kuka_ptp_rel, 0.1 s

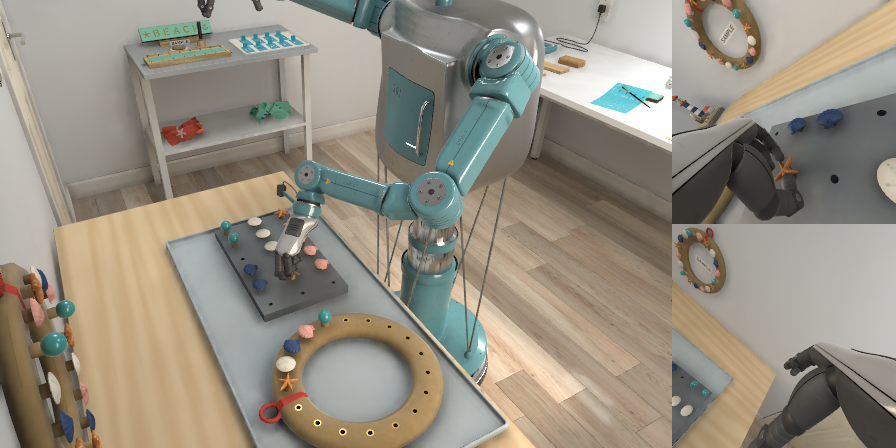R joints 114 33 -59 95 75 -111 55, 490 -171 535, 0 -1 -100, 100 0 0, 96, tips 15 -12 123, 21 106 124, 4 106 125. L joints 52 22 -71 89 13 -96 100, 516 159 38, 1 1 -100, -75 -66 -2, 12, tips 17 -28 105, 18 -66 107, 6 -44 73. Torso joints 353. Base. Camera 838 1033 820, -37 -73 -57, -89 45 0

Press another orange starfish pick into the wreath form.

L: PTP_REL {A1 -0.11, A2 -0.10, A3 -0.06, A4 -0.14, A5 -0.12, A6 0.10, A7 0.09}
L: GRIP(13.4)
L: SET_thumb({thumb_x 0.3, thumb_y 1.5, thumb_z 0.6})
L: SET_index({index_x 0.3, index_y -3.5, index_z 0.6})
